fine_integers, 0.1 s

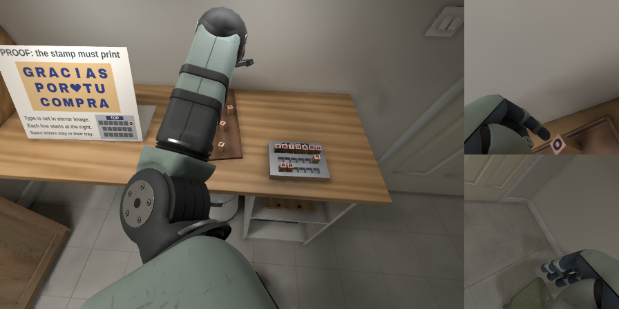R 398 -339 203, 0 0 -100, 94 -35 0, 81, tips 13 -10 103, 18 89 104, 3 90 105, -11 90 102. L 433 696 64, 1 0 -100, -7 -100 0, 12, tips 13 -22 104, 12 -57 105, 5 -36 62, -8 -34 55. Base. Head 58 54. Camera 92 62 580, 31 49 -81, 85 -53 0
39802,-33906,20304,25773,17907,7,8060,1254,-1034,10329,1774,8898,10427,331,8962,10528,-1054,8989,10218,43262,69597,6415,-31349,1122,-124,1214,1262,-2182,10437,1244,-5696,10492,524,-3617,6198,-840,-3380,5505,0,0,0,10127,9493

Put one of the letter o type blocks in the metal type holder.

39819,-33868,20312,25780,17911,8,8060,1251,-1032,10330,1776,8897,10428,329,8961,10529,-1056,8988,10219,43271,69503,6394,-31350,1149,-123,1176,1266,-2192,10437,1232,-5666,10485,538,-3632,6231,-840,-3381,5449,9,11,-4,10107,9490
